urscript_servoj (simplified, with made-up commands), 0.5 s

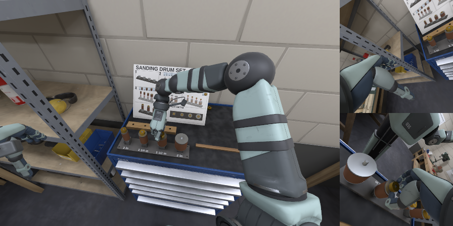R joints 134 16 22 87 -6 -76 -123, 455 -129 103, 0 0 -100, -76 64 1, 19, tips 14 17 90, 14 62 91, 5 36 62, -8 33 55. L joints 169 45 60 126 73 -23 -12, 399 200 272, 1 -1 -100, -100 0 -1, 81, tips 13 10 103, 18 -89 104, 3 -89 105, -11 -90 102. Torso joints 770. Base. Camera 132 -30 549, 67 -29 -68, -39 -92 0
right: servoj([2.3375, 0.2825, 0.3826, 1.5218, -0.1125, -1.3288, -2.1518])
right: rq_move(194)
right: set_thumb([0.014, 0.017, 0.090])
right: set_index([0.014, 0.062, 0.091])
right: set_middle([0.005, 0.036, 0.062])
right: set_ring([-0.008, 0.033, 0.055])
left: servoj([2.9424, 0.7803, 1.0463, 2.2051, 1.2784, -0.3978, -0.2157])
left: rq_move(0)
left: set_thumb([0.013, 0.010, 0.103])
left: set_index([0.018, -0.089, 0.104])
left: set_middle([0.003, -0.089, 0.105])
left: set_ring([-0.011, -0.090, 0.102])
set_torso([0.770])
set_base([0.000, 0.000, 0.0000])

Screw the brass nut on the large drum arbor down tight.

right: servoj([2.3367, 0.2803, 0.3820, 1.5213, -0.1126, -1.3291, -2.1518])
right: rq_move(197)
right: set_thumb([0.014, 0.019, 0.090])
right: set_index([0.013, 0.060, 0.091])
right: set_middle([0.005, 0.037, 0.061])
set_base([0.000, 0.000, 0.0001])
